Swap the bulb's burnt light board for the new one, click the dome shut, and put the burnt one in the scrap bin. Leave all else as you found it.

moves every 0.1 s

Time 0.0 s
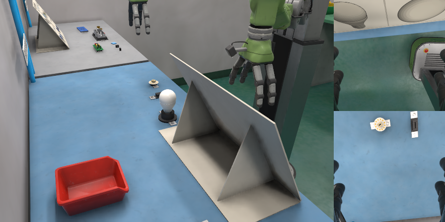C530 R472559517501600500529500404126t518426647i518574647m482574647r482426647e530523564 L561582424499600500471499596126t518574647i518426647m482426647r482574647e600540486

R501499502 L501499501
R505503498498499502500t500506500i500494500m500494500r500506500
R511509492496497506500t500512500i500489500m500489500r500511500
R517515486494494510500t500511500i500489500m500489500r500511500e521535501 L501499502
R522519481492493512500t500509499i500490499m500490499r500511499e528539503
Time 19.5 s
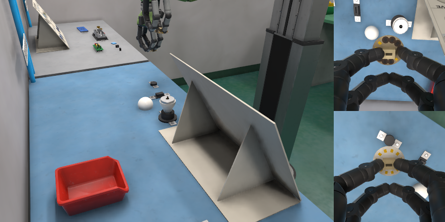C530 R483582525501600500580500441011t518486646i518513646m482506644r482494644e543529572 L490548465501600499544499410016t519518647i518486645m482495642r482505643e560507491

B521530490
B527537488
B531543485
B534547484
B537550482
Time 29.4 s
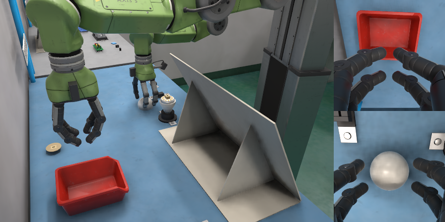C530 R479619477501600500544500410063t518460647i518539646m482539646r482461646e545554522 L454580366501600501592499539008t518512647i518488647m482488647r482512646e522517406

R501510501t500503500i500497500m500497500r500503500
R501506501t500509500i500491500m500491500r500509500
R502503501t500502500i500498500m500498500r500502500
Rt500509498i500487498m500487498r500513498
Rt500502500i500498500m500498500r500502500
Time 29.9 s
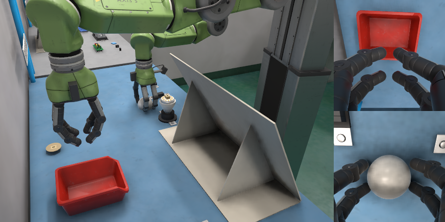C530 R479622477501600500544500410051t518466646i518533646m482533646r482467646e545554522 L454580366501600501592499539008t518512647i518488647m482488647r482512647e522517406

Rt500505501i500496501m500496501r500504501
Rt500503500i500494500m500494500r500506500
Rt500515496i500477494m500477494r500524494
R501498501t500525491i500464485m500464486r500537485
R501491501t500523492i500467486m500468487r500534486
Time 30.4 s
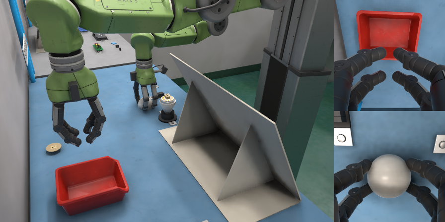C530 R479622477501600500544500410041t519471646i518528646m482528646r482471646e545554522 L454580366501600501592499539008t518512647i518488647m482488647r482512646e522517406

R502481500t500518494i500473490m500474490r500528489
R504467498t500514496i500477493m500478493r500524492
R506457495t500512496i500480494m500481494r500521493
R511456488t499511497i500481495m500483495r500520494
R517460480i500483495m500484496r500519495
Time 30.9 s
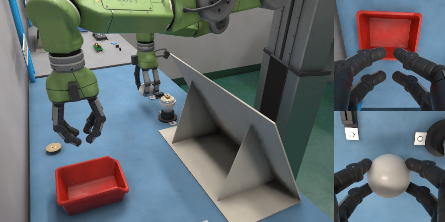C530 R482604474500600500544500410041t519471646i518528646m482528646r482470646e546552521 L455580366501600501592499539008t518512647i518488647m482488647r482512647e522517406

R523471473t499511497m500485496r500518495
R527483470t500510497
R528494472
R527502477
R522507484
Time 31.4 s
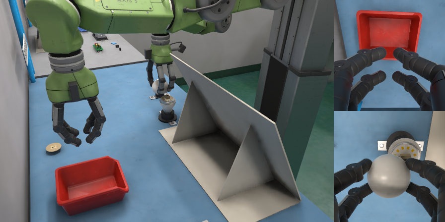C530 R494596460500600500544500410041t519471646i518528646m482528646r482470646e548551517 L454581366501600501592499539008t518512647i518488647m482488647r482512646e521517406

R515509490t499511497m500484495r500519494
R509508495
R506506498
R504503500
R502501501
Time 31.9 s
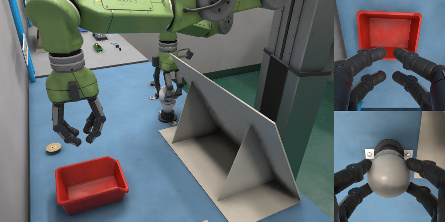C530 R500600456501600500544500410041t519471646i518528646m482528646r482471646e549552517 L454580366501600501592499539008t518512647i518488647m482488647r482512646e521517406

Ri500482494m500483495r500520494
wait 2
R501500501
R501502502
R501504502
R501505502
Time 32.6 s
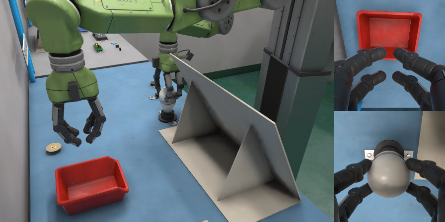C530 R500602456501600500544500410041t519471646i518528646m482528646r482471646e550553517 L454580366501600501592499539008t518512647i518488647m482488647r482512646e522517406

R501505502
R501506501
hold
hold
hold
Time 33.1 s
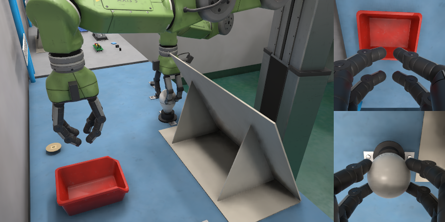C530 R500604456501600500544500410041t519471646i518528646m482528646r482471646e550553518 L454580366501600501592499539008t518512647i518488647m482488647r482512646e522517406

R500502501t500512497i500481495r500521494
R500505501
R501506502
R501506502
hold
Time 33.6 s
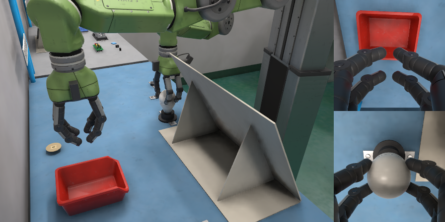C530 R500604456500600500544500410041t519471646i518528646m482528646r482471646e550553517 L455580366501600501592499539008t518512647i518488647m482488647r482512646e521517406

hold
R501503502
R501499502
R501495502
R501493502
R501493502t499511497i501481494m501484496r501520494
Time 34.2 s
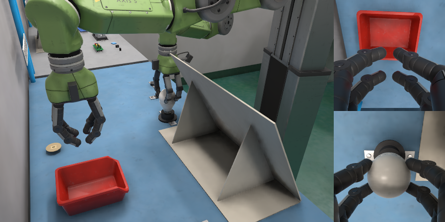C530 R500603456501600500544500410041t519472646i518528646m482528646r482471646e550553517 L454581366501600501592499539008t518512647i518488647m482488647r482512646e521517406

hold
Ri501482495m501484496r501519494
hold
hold
hold
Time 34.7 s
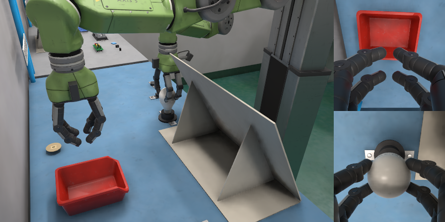C530 R500602456501600500544500410041t519471646i518528646m482528646r482471646e550553518 L454580366501600501592499539008t518512647i518488647m482488647r482512646e521517406

R501502501 L505498502500505500500t500505500i500494500m500494500r500505500
R501504501 L510496503500509500500t500511500i500489500m500489500r500511500
R501504501 L513495504500512500500t500516500i500484500m500484500r500516500
R501503501t500508498i501486496m501488497r501515496 L514495504500515500500t500513500i500486500m500486500r500514500
Rt500503499i500495499m500496499r500505499 L515496504500516500500
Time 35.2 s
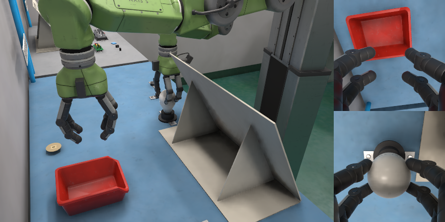C530 R500604456501600500544500410041t519471646i518529646m482528646r482471646e550553518 L459579367501600501598499522037t518527647i518474647m482474647r482526647e526519407

R501501501t500499500i500501500m500501500r500499500 L516496505500516500500t500503500
Rt500499500i500501500m500501500r500499500 L515496505500516500500
R500500501t500498500i500502500m500501500r500498500 L515496504500516500500
R497494500t500498500i500502500m500502500r500498500 L515496503500515500500
R494487499t500494500i500506500m500507500r500494500 L514496503500514499500
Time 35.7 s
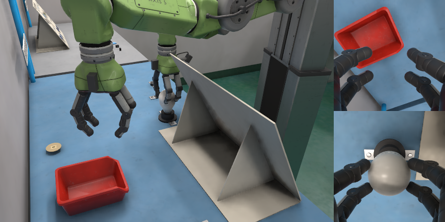C530 R499603456501600500544500410047t519469646i518531646m482531646r482468646e549553517 L467577369500600500600500491044t518530647i518470647m482470647r482530647e533523410

R489480500t500491500i500509500m500510500r500492500 L512497503500512499500
R484477503m500508500 L509497503500510500500
R480477512t500496500 L505498503
R477478523t500499501
R477481532 L501499502500500499500
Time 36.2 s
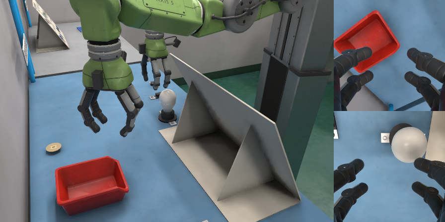C530 R488591462501600499544499410064t519460646i518540646m482540646r482461646e544549515 L470576369501600500597500477044t518530647i518470647m482470647r482530647e536524412

R479483535i500500501
R483485531
R488488524
R494493514
hold
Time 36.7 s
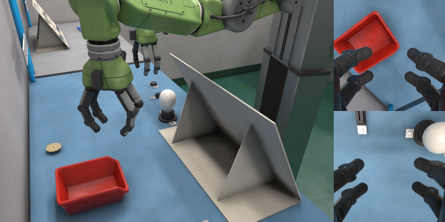C530 R481585475501600500544499410064t519460647i518540647m482540646r482461646e542546519 L470576370501600500597499477044t518530647i518470647m482470647r482530647e536524412

hold
hold
L501499501
hold
B502497497
B509489490
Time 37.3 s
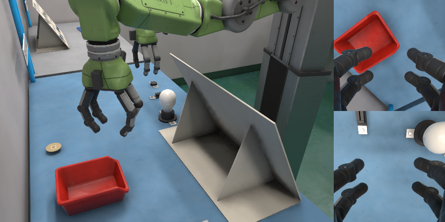C530 R481585475501600500544500410064t519460647i518540647m482540646r482461646e542546520 L469576370501600500597499477044t518530647i518470647m482470647r482530647e535524412

B517477479
B525466469
B530458462
B533453459
B533453459
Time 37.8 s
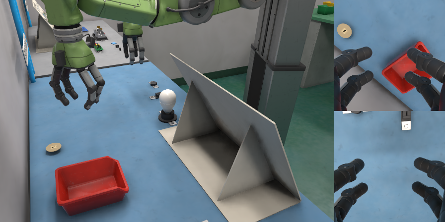C530 R467585502501600500535500406064t519460647i518540647m482540646r482461646e531546543 L445576398501600500594499467044t518530647i518470647m482470647r482530647e511524437

B531457462
B525465468
B518476477
B509488488
hold
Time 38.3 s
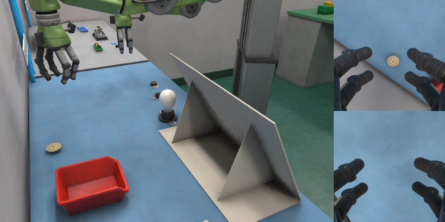C530 R454585536501600499523499403064t519460647i518540647m482540646r482461646e524546564 L420576436501600499590498456044t518530647i518470647m482470647r482530647e494524460

hold
hold
hold
hold
hold
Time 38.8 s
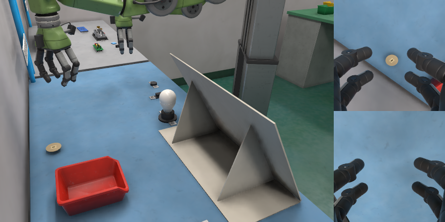C530 R455585533501600500523500403064t519460647i518540647m482540646r482461646e524546563 L420577433501600500590499456044t518530647i518470647m482470647r482530647e493524460

hold
hold
hold
L502501498
L500512493500501500500
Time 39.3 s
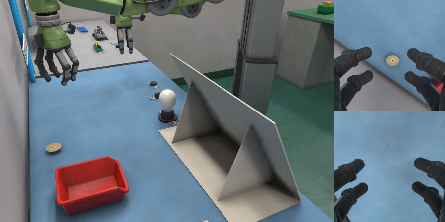C530 R455585534501600500523500403064t519460647i518540647m482540646r482461646e524546564 L420577434501600500590499456044t518530647i518470647m482470647r482530647e493524460

L498523486499502501500
L496533478499503502500
L495540472499503502500
L496543470499503502500
L496543470499504502500
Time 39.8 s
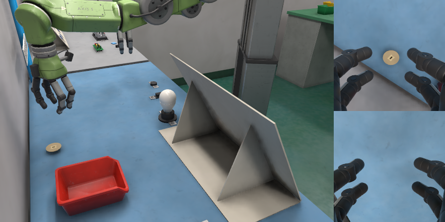C530 R454585534501600500523500403064t519460647i518540647m482540646r482461646e524546564 L417596421500600500587500452044t518530647i518470647m482470647r482530647e490530454

L496541474499504502500
L495538479
L495531488499501502500
L497522495
L499512499
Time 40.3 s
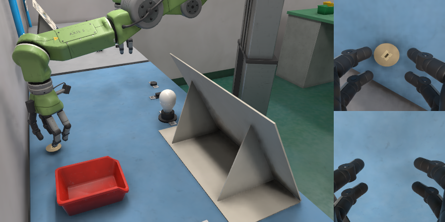C530 R454585534501600500523500403064t519460647i518540647m482540646r482461646e524546564 L414615411499600500585501448044t518530647i518470647m482470647r482530647e483530447

hold
L501499501499500501500
hold
L501500501
L500504501
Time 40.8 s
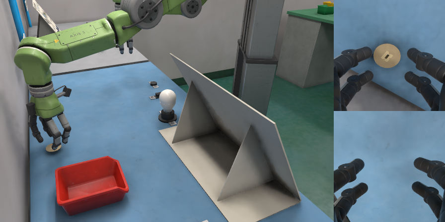C530 R455585534501600500523500403064t519460647i518540647m482540646r482461646e524546564 L414616411498600499585501448044t518530647i518470647m482470647r482530647e483530447

L499509502
L499511503
L500512503
L500508501
L501504501t500496500i500503500m500503500r500497500
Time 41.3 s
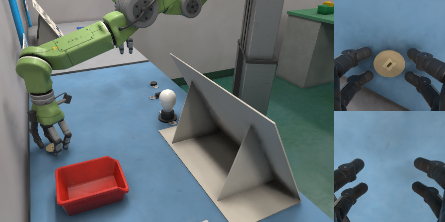C530 R455585534501600500523500403064t519460647i518540647m482540646r482461646e524546564 L413622412498600499585501448044t518530647i518470647m482470647r482530647e480529446

L502502501t500491500i500508500m500508500r500492500
Lt500497500i500502500m500502500r500498500
Lt500494498i500507498m500507498r500493498
Lt500490497i500513496m500513496r500487496
Lt500487496i500518495m500518495r500482495
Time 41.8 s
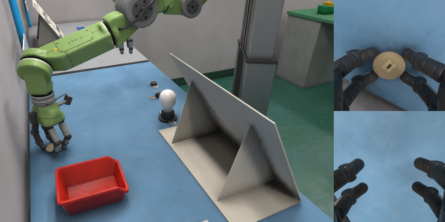C530 R455585534501600500523500403064t519460647i518540647m482540646r482461646e524546564 L413623412498600499585501448027t518521645i518478645m482478645r482522645e479529446

L501499501
Lt500491497i500513496m500513496r500487496
L501498501t500494499i500507498m500507498r500493498
L501495501t500498500i500503500m500503500r500497500
L502493501t500509505i500488506m500488506r500512506
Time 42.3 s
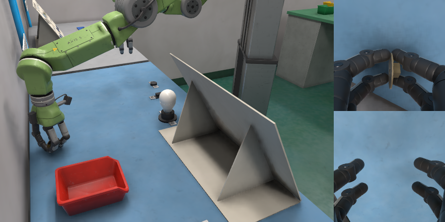C530 R455585534501600500523500403064t519460647i518540647m482540646r482461646e524546564 L413623412498600499585501448000t518509643i518494641m482492642r482507642e479529446

L504489502t500511505i500485506m500485506r500515506
L504485502t500509503i500488504m500488504r500512504
L504484502t500502500i500496501m500496501r500504501
L503485501m500501500r500499500
L503490501
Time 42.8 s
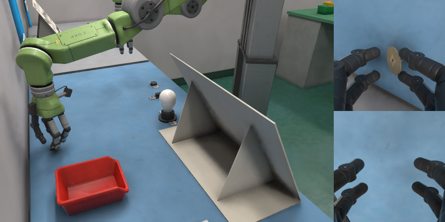C530 R455585534501600500523500403064t519460647i518540647m482540646r482461646e524546564 L414616412498600499585501448023t518519647i518481647m482480647r482520647e484531448

Lm500501499
hold
hold
L502499500500495500500t500503500i500498500m500497500r500503500
L503499498500490500500t500508500i500492500m500492500r500508500
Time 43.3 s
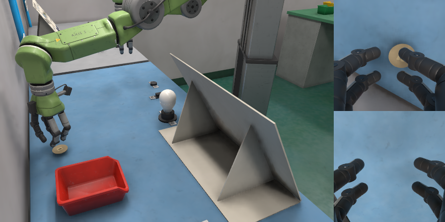C530 R455585534501600500523500403064t519460647i518540647m482540646r482461646e524546564 L414615412498600499587501451023t518520647i518481647m482480646r482519647e484531448

L505499497500486500500t500513500i500487500m500487500r500514500
L505498496500483500500t500513500i500486500m500486500r500514500
L506499496501482499500
L505499495501482499500m500495500
L505500496501482500500
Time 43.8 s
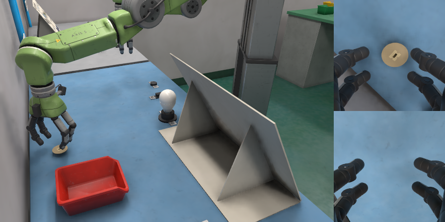C530 R455585534501600500523500403064t519460647i518540647m482540646r482461646e524546564 L417615410499600499597501476052t518535647i518466647m482466646r482534647e484529447

L505499496500482500500
L506499496500482500500
L506499495500482500500
L506499496501482499500
L505499496501483499500
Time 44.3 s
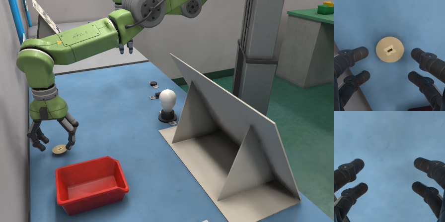C530 R455585534501600500523500403064t519460647i518540647m482540646r482461646e524546564 L420616406500600500599500515054t518535647i518465647m482465646r482535647e484528445

L504504497500485500500
L503507497500489500500
L503510498500494500500
L502512500
L501510500
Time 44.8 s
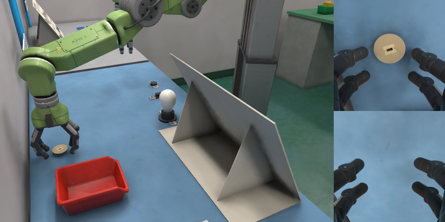C530 R455585534501600500523500403064t519460647i518540647m482540646r482461646e524546564 L421621405501600501595499532054t518535647i518465647m482465646r482535647e483528443

L501506500500500500500
L502503501
hold
hold
hold
hold
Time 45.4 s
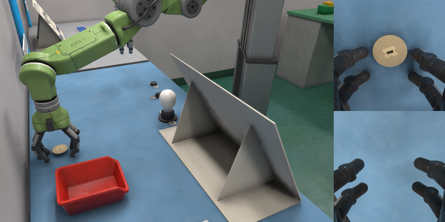C530 R455585534501600500523500403064t519460647i518540647m482540646r482461646e524546564 L421623404501600501595499532054t518535647i518465647m482465646r482535647e482527442

Lt500497500i500503500m500503500r500497500
Lt500492500i500509500m500508500r500491500
Lt500491500m500508500
Lt500496499i500507499m500506499r500493498
Lt500499500i500501500m500501500r500497500
Lm500505500r500496500
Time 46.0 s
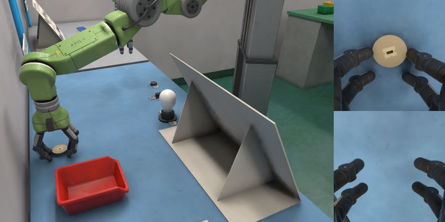C530 R455585534501600500523500403064t519460647i518540647m482540646r482461646e524546564 L421623404501600501595499532041t518529646i518472647m482473646r482526646e482527442

Lt500501500
Lt500499500i500502500m500501500r500499500
Lt500495499i500508498m500504499r500495498
Lt500494499i500509498m500504499r500494498
Lt500494499m500505499
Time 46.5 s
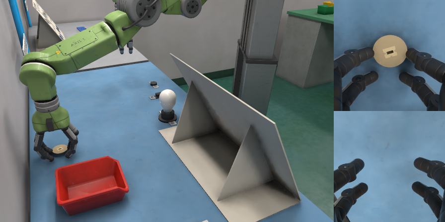C530 R455585534501600500523500403064t519460647i518540647m482540646r482461646e524546564 L421623404501600501595499532039t518528647i518473647m482478646r482521645e482527442

L501498501
L501495501
L502490502r500499500
L503484502
L504478502e509504506
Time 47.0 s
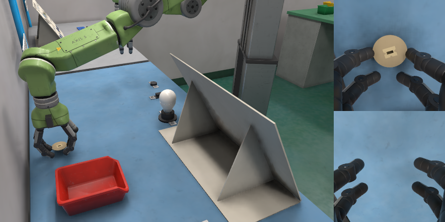C530 R455585534501600500523500403064t519460647i518540647m482540646r482461646e524546564 L421619404500600501595499532038t518528647i518473647m482481645r482518645e483528443

L504477502
L504480502
L503488502
L502496501
hold
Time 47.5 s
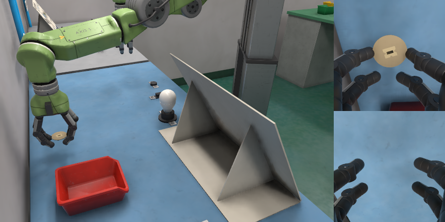C530 R455585534501600500523500403064t519460647i518540647m482540646r482461646e524546564 L423611405500600501595499532038t518528647i518473647m482481645r482518645e487529445

hold
L506491494500499500500
L513483487
L518479481500499500500
L522479476500499500500
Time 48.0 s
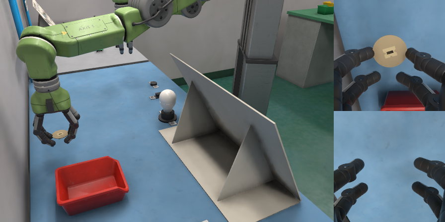C530 R455585534501600500523500403064t519460647i518540647m482540646r482461646e524546564 L427606399500600501594499533038t518528647i518473647m482481645r482518645e490528444

L525483472500499500500
L527489469500498500500
L529495467
L530498466500499499500
L529499466499498499500
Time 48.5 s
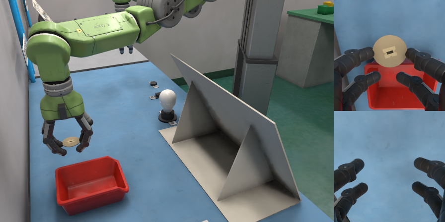C530 R455585534501600500523500403064t519460647i518540647m482540646r482461646e524546564 L441601382500600501594499535038t518528647i518473647m482481645r482518645e496527436

L528499467499498500500
L525504470
L522511474500499500500
L514521484
L507529493
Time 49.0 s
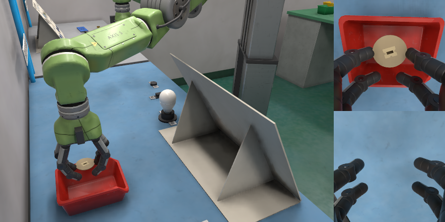C530 R455585534501600500523500403064t519460647i518540647m482540646r482461646e524546564 L453607366500600502593499538038t518528647i518473647m482481645r482518645e499526427

L503531499
L501527501
L501520501
L501513501t500496499i500506499
L501507501t500499500i500502500
